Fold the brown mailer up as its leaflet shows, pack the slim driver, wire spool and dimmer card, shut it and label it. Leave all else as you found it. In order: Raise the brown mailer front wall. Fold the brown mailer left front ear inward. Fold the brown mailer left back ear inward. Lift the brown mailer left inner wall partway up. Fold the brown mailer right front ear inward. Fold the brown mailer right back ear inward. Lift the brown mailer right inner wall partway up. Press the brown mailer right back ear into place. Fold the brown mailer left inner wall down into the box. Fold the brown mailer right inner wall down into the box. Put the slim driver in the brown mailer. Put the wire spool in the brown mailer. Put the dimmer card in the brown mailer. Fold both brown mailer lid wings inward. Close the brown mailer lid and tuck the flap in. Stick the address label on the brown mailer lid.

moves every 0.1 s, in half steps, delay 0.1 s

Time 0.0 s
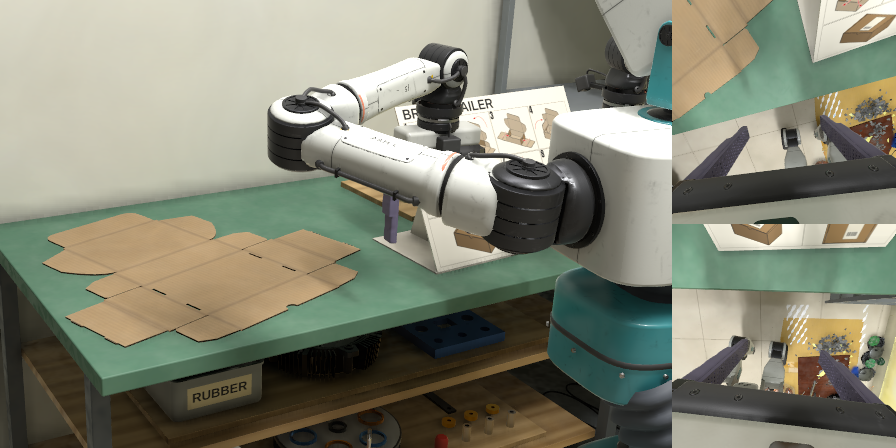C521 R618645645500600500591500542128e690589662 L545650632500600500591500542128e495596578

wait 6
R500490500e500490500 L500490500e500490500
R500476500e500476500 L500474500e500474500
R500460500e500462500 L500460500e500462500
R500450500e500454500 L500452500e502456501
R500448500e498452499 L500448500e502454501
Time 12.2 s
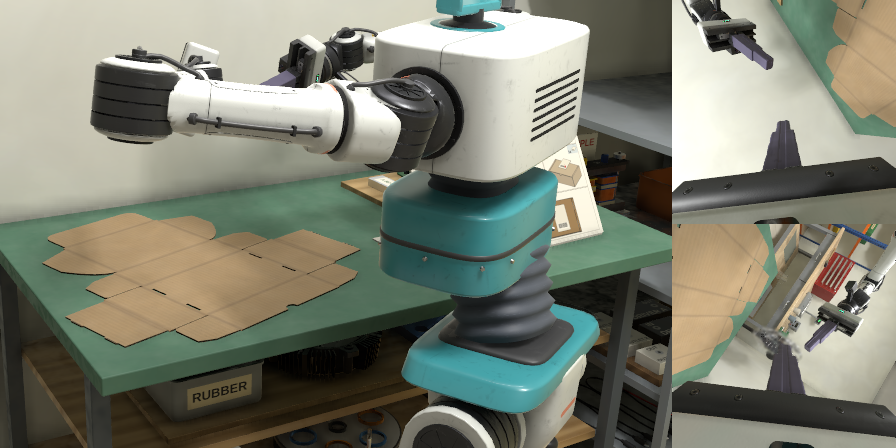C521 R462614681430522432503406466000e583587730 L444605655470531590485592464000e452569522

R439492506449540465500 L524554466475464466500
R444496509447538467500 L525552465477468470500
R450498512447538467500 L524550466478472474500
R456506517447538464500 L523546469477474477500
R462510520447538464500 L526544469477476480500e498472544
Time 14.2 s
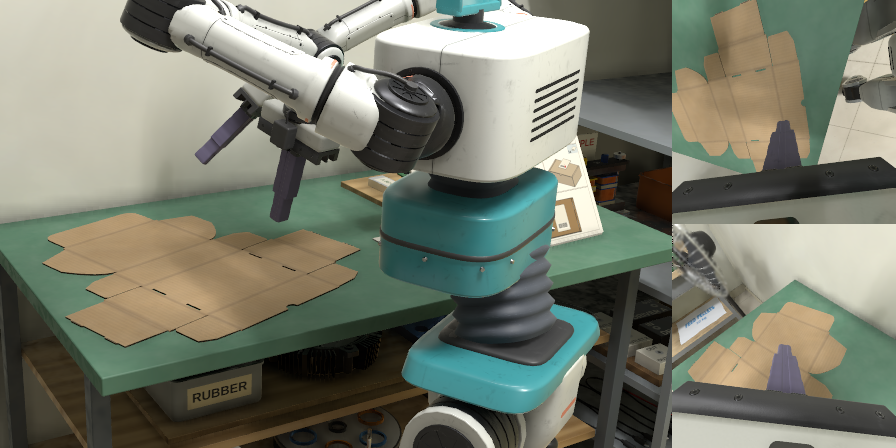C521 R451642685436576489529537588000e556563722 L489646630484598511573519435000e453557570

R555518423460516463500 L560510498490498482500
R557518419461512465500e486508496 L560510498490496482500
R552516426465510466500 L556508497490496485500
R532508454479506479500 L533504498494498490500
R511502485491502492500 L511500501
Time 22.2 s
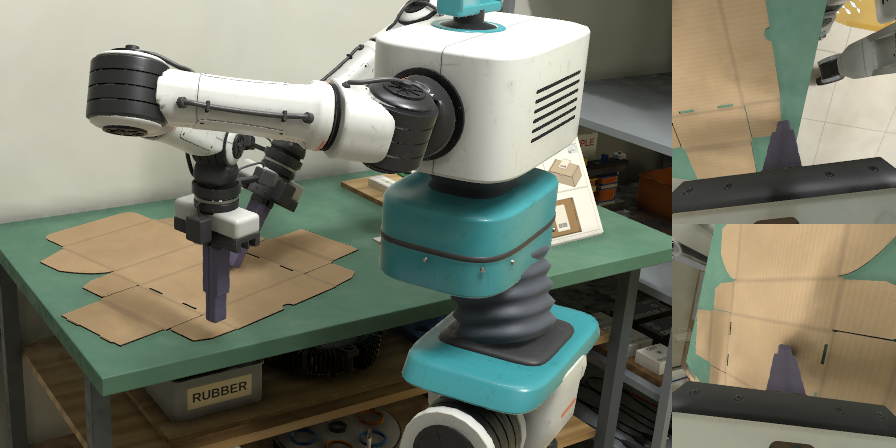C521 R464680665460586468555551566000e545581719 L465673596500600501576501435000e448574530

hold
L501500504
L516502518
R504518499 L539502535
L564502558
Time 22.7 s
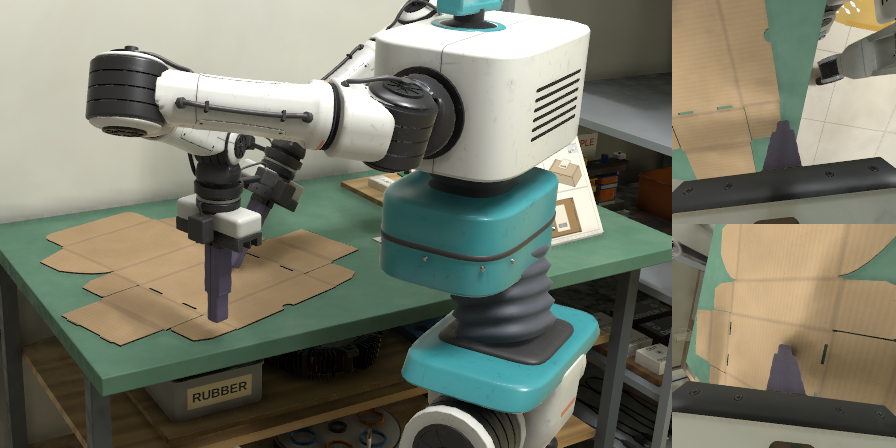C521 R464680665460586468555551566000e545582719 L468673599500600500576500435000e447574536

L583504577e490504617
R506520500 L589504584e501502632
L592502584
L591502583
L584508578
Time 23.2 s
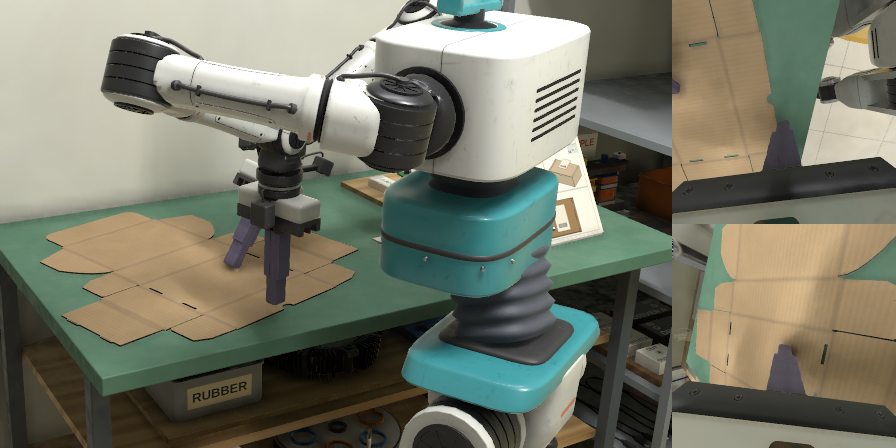C521 R464680665460586467555551566000e545582719 L491674620499600500576500435000e448576571

L554524559
L523538536
L504536517
L498524507
L497516503500502500500
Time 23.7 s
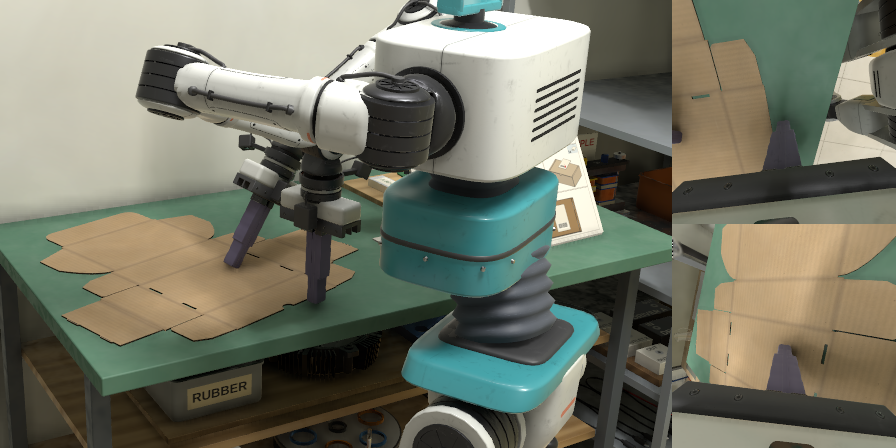C521 R464680665460586467555551566000e545582719 L501681631500600500576500435000e453583584

L497512500e501502504
Le501498502
hold
hold
hold
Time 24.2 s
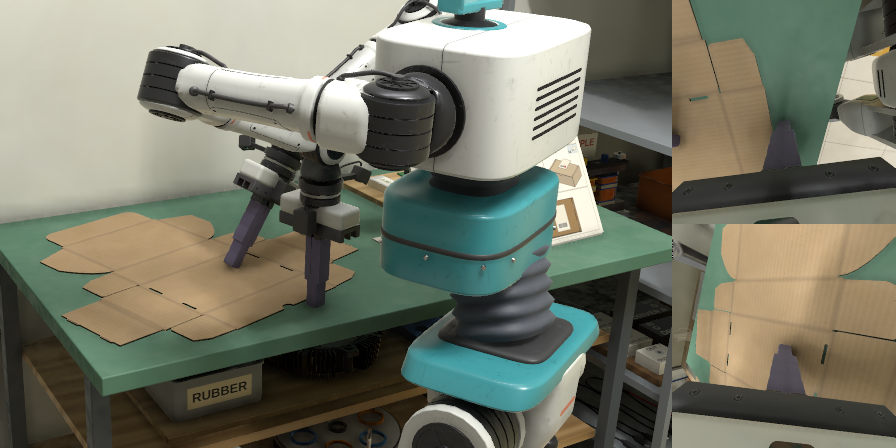C521 R464680665460586467555551566000e545582719 L501682632500600500576500435000e453583584

L496506501
L493504504
L488502508
L484502512
L485504510
L487504509
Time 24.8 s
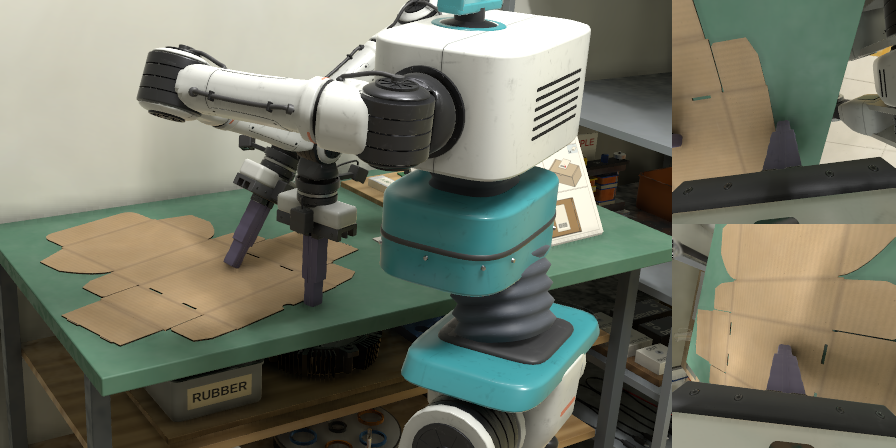C521 R464680665460586467555551566000e545582719 L500682633500600499576500435000e453583584

hold
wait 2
L494502505
L492500507
L492498507
L492496507
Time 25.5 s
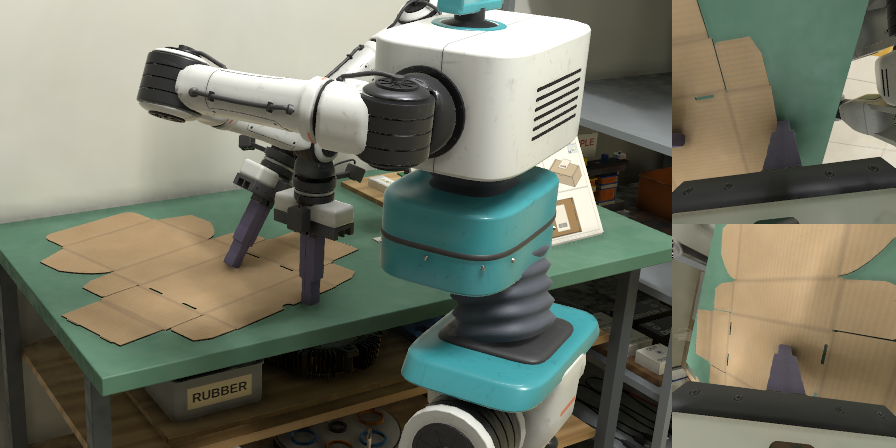C521 R464680665460586467555551566000e545582719 L499682633500600499576499435000e453583584

L492492507
L491490508
L491486508
L489480509
L486474512
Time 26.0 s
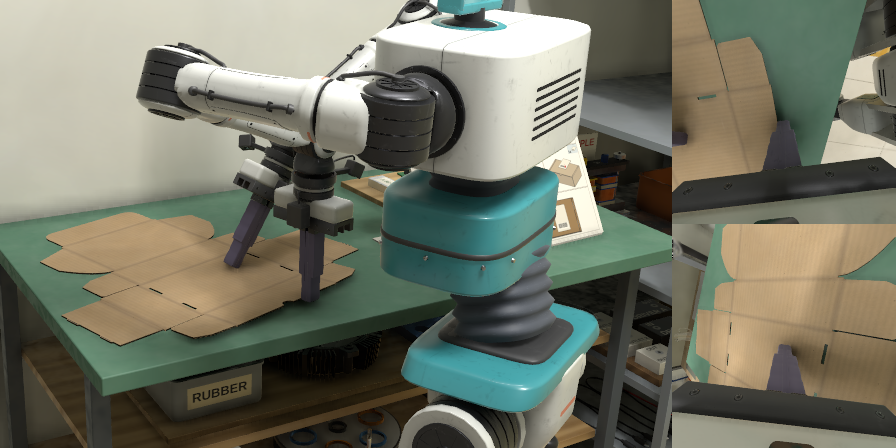C521 R464680665460586467555551566000e545582719 L499679633500600499576499435000e452581583

L485470513
L481470514
L480472517
L482478516
L485486513
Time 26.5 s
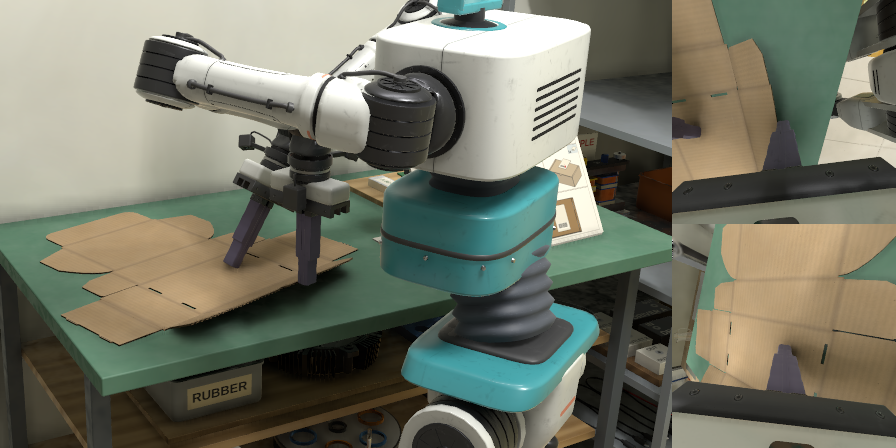C521 R464680665460586468555551566000e545582719 L497672635501600498576498435000e452578582

L488492511
hold
hold
hold
L491512481
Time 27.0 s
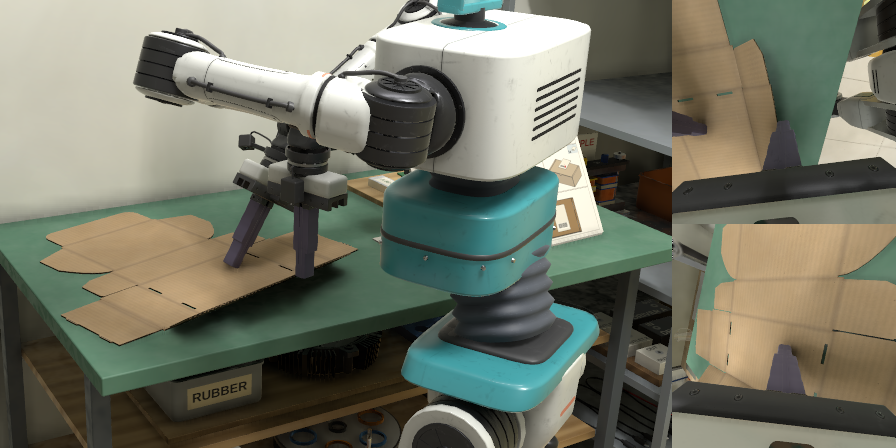C521 R464680665460586467555551566000e545582719 L496671636500600498576499435000e452577582

L489526454e484500463
L478542435e479510449
L465550435e477514440
L457538450
L458518470
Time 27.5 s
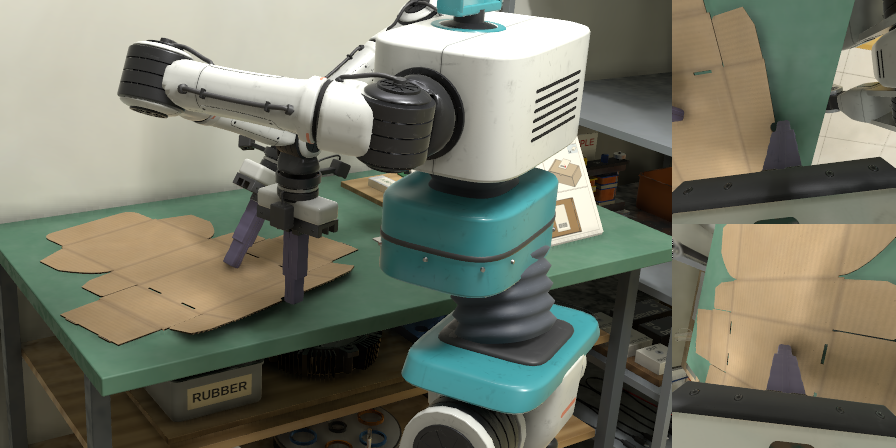C521 R464680665460586467555551566000e545582719 L490680622500600500576500435000e447580569

L472504490
L486496502
L490486506
L488478508
L487470509
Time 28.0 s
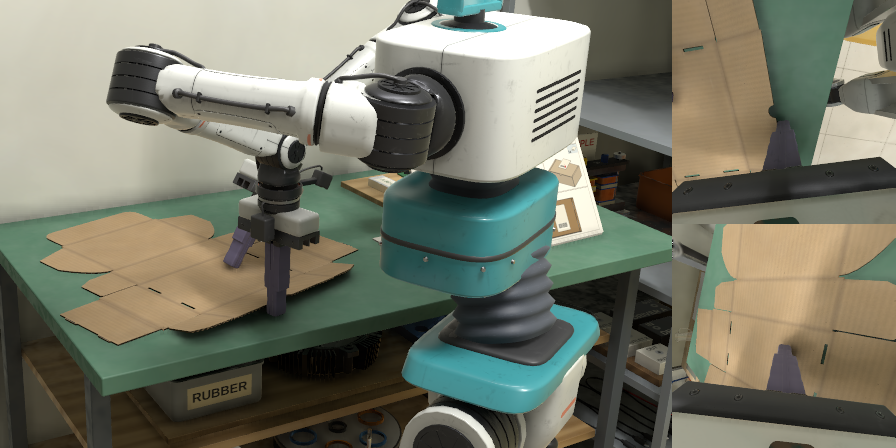C521 R464680665460586467555551566000e545582719 L486679620500600500576500435000e447578565

L484466512
L482464516
L479464518
L474466522
L471470525
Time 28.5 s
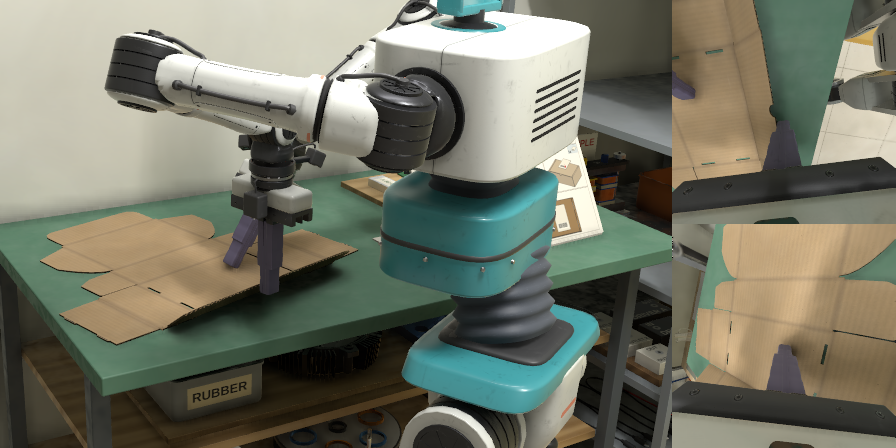C521 R464680665460586467555551566000e545582719 L482671623500600499576499435000e447574564

L465474530
L461480534e502490506
L459496535e503496513
L461512534e503508519
L461522534e503514521
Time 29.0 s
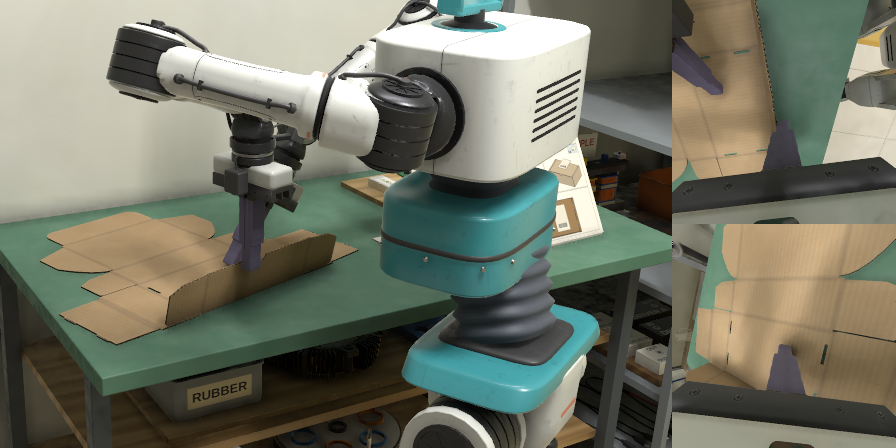C521 R464680665460585467555551566000e545582719 L473666630500600499576500435000e447573566

L461524534
L462530533
L467538529
L474542522
L482544516
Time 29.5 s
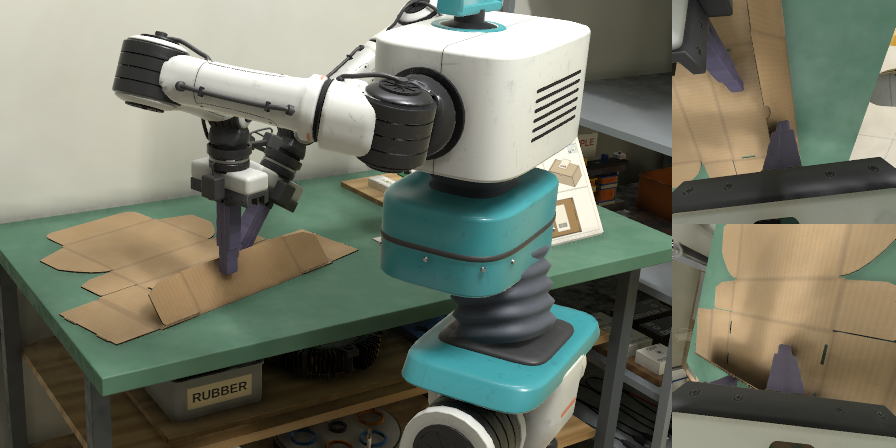C521 R464680665460585467555551566000e545582719 L464673638500600499576500435000e448578571

L486544512
L489540509
L498516501
L508492491
L512476471
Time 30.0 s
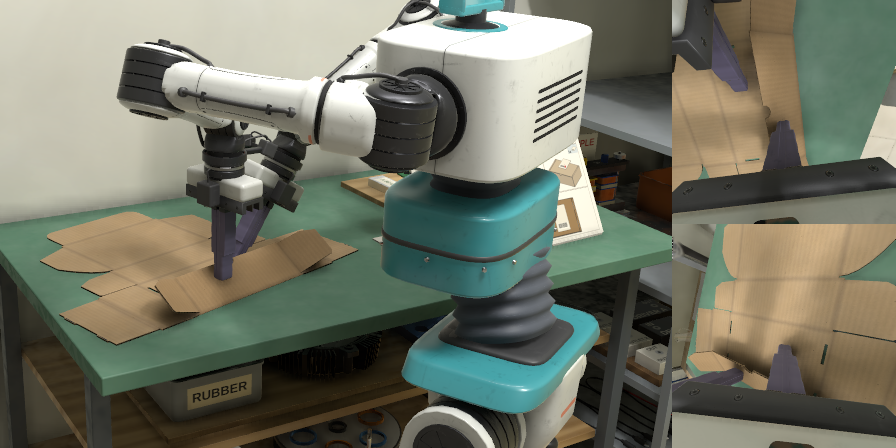C521 R464680665459585468555551566000e545582719 L464674639499600500576500435000e448578570

L515466447e491470450
L511472424e489470430
L508484408e492474417
L500500412
L492512424
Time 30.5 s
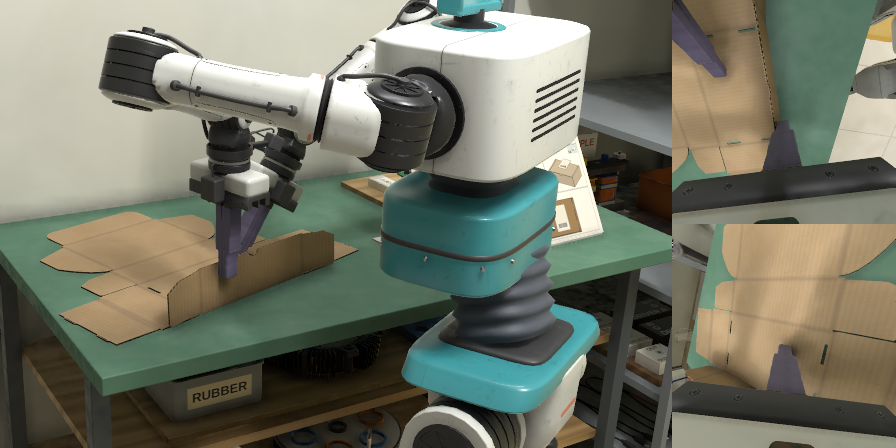C521 R464680665460585467555551566000e545582719 L467668620499600500576501435000e446573552

L486518430
L485520428
L487520427
L488518434e510504433
L493512461e508500467
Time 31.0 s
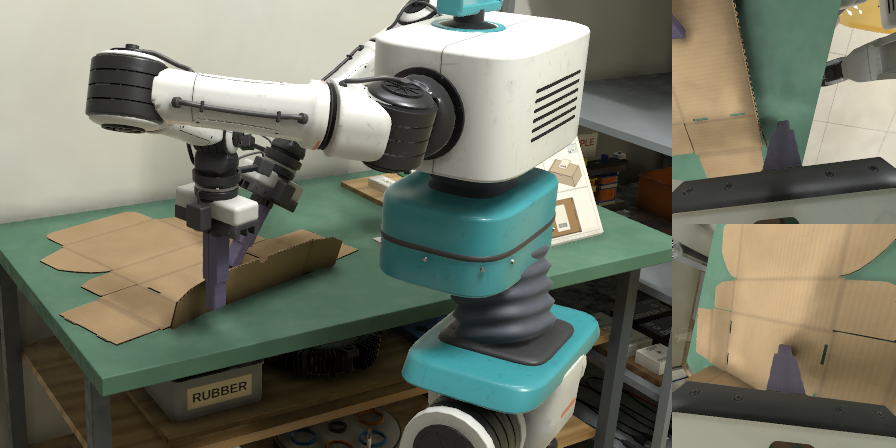C521 R464680665460586467555551566000e545582719 L464672600500600500576500435000e447575532

hold
hold
L498500501
hold
hold
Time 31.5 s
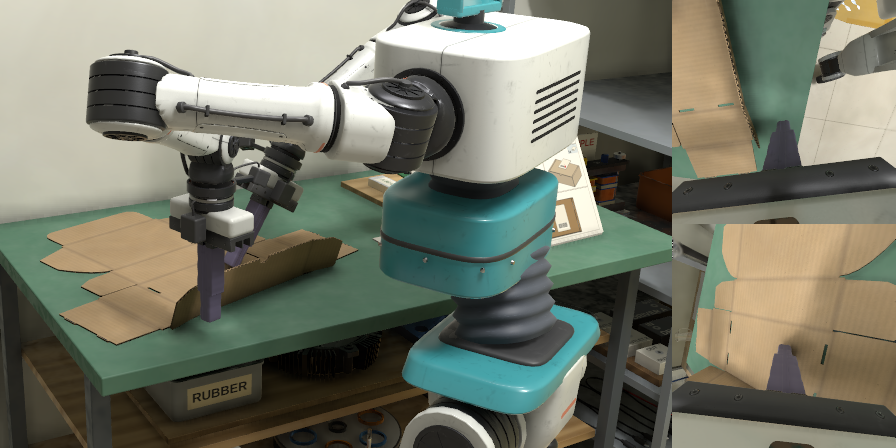C521 R464680665460585467555551566000e545582719 L463673597500600500576500435000e448575531

L497502500
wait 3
L498500501500500500540
L498500501500500500540
L498502501500500500540
L498502501500500500540
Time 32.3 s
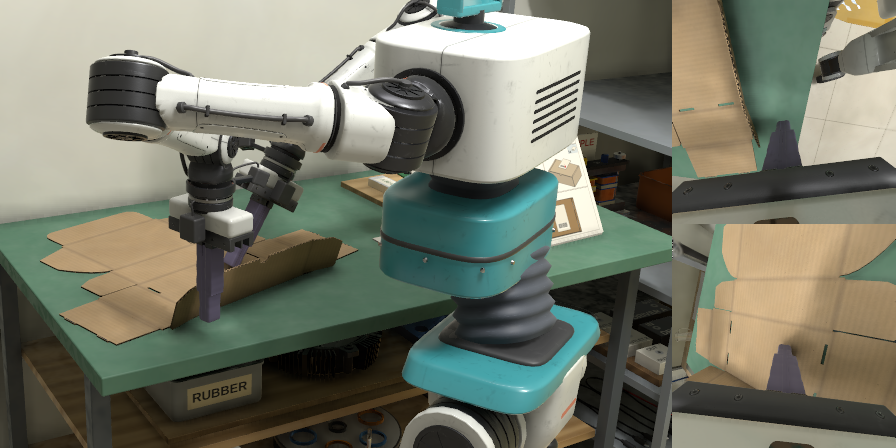C521 R464680665460585467555551566000e545582719 L463673597499600500576500435019e448575531

L498502501499500498540
L498500501499500498532
hold
hold
L483502514
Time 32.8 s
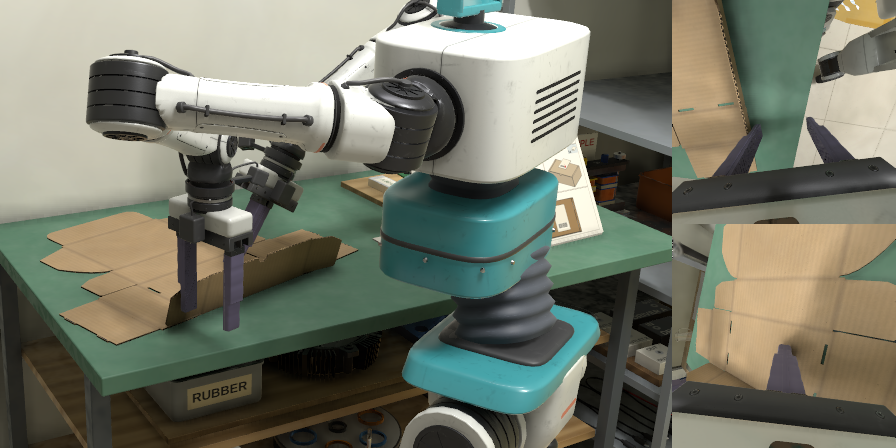C521 R464680665460585467555551566000e545582719 L463673597500600499576499435080e448575531

L456504538502500499500
L450506562
L468506576500502500500
L499504581e492500579
R507518496 L530504583e496502581
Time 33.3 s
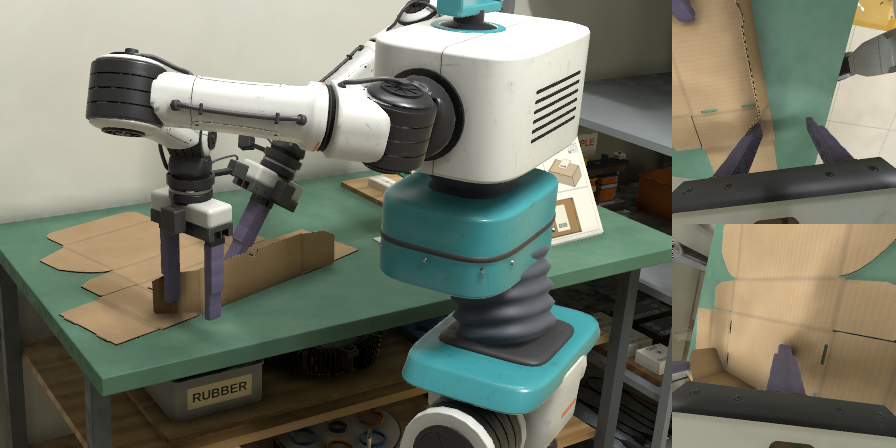C521 R464680665460586468555551566000e545582719 L455674610500600499576499435080e445576545

L537502561e500500564
L522500528
hold
hold
hold
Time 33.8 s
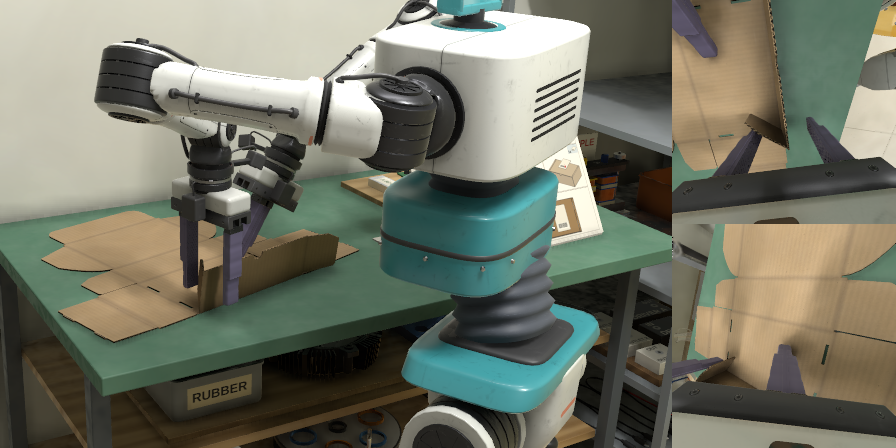C521 R464680665460586468555551566000e545582719 L460674621500600500575500434080e445576554

hold
hold
hold
hold
L509502511502500499460
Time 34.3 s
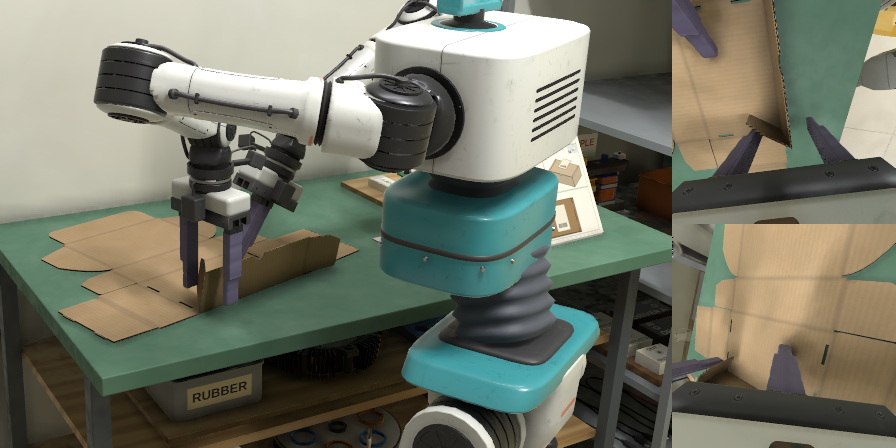C521 R464680665460586468555551566000e545582719 L460674621500600500575500434080e445576554

L517502522502500499460
L517502522499500498460
L512502514499500498460
L504502507500500500471
L500494503
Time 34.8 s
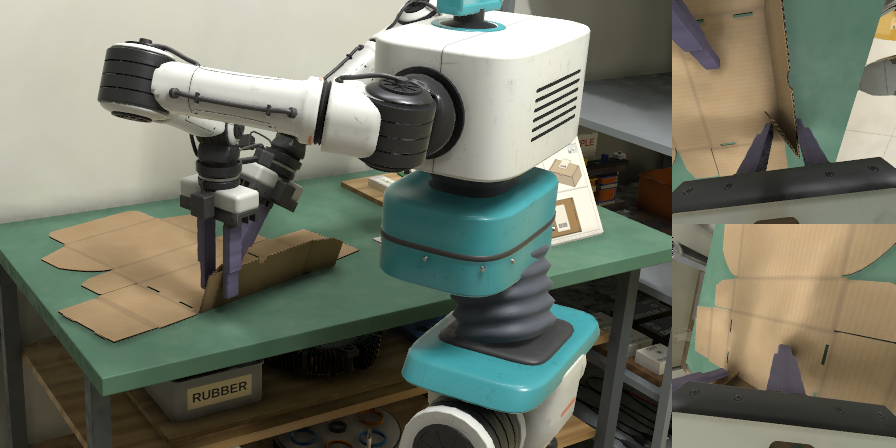C521 R464680665460586468555551566000e545582719 L464674625501600500575499434026e446577558

L500458500500500500496
L497418500500498500500
L477412501502484499500e506452476
L456434504502468499500
L436468503502456499500
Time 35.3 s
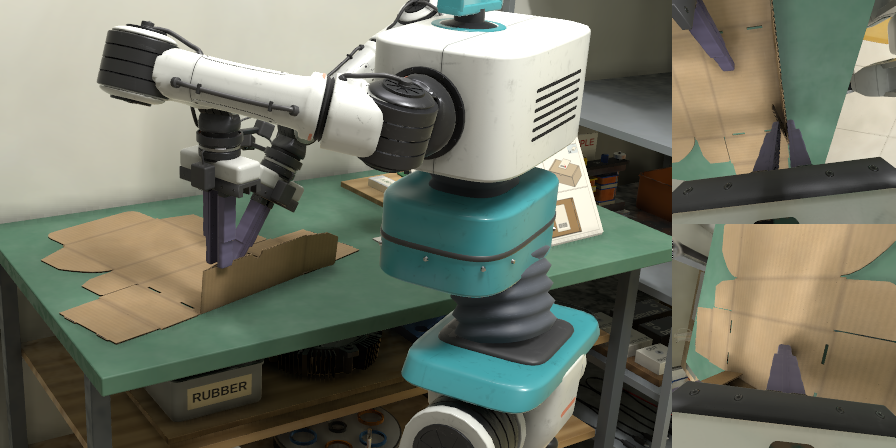C521 R464680665460586468555551566000e545582719 L461659625500600501581501441014e447568554

L425496505503446500500
L420508506501442502500
L419510504501442502500
L420510503503442500500e500502503
L420510503504442502500e500502506
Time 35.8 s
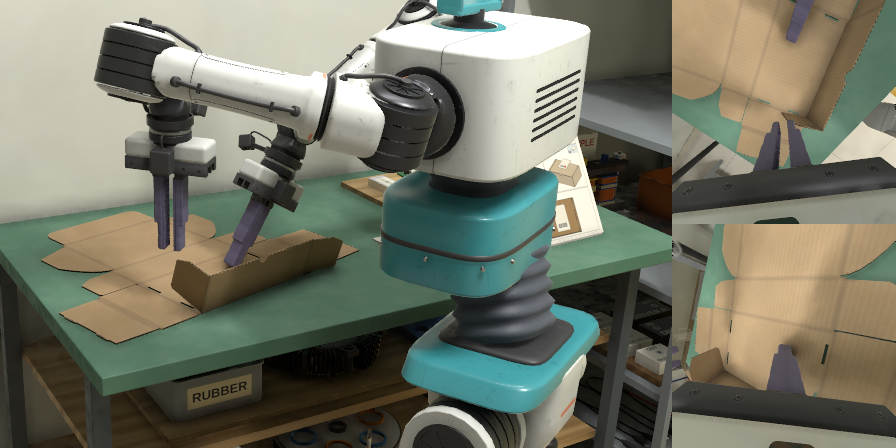C521 R464680665460586468555551566000e545582719 L440658626499600503599501489014e446570552

L422512507503444503500
L422520507503444503500
L423536509504442502500
L426550509504442502500
L427562511504444502500
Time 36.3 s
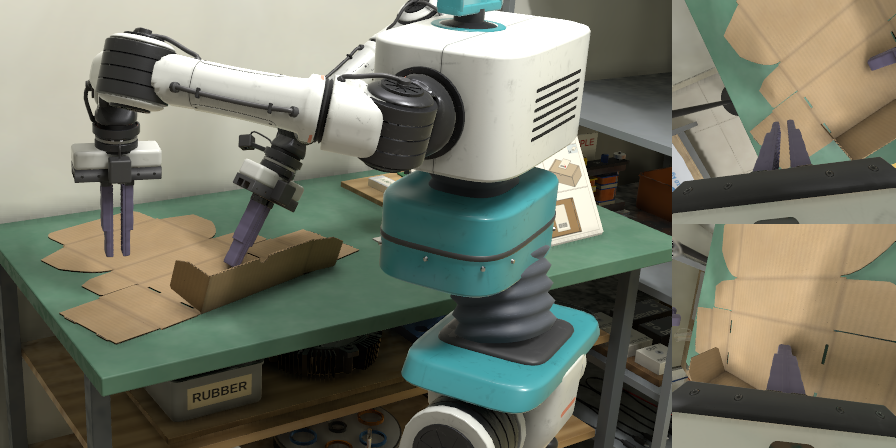C521 R464680665460586468555551566000e545582719 L419664627497600504590501543014e446577558

L431568512507446502500e502542538
L447568515505456503500
L466560513504470502500
L485540510501486502500
L495520504
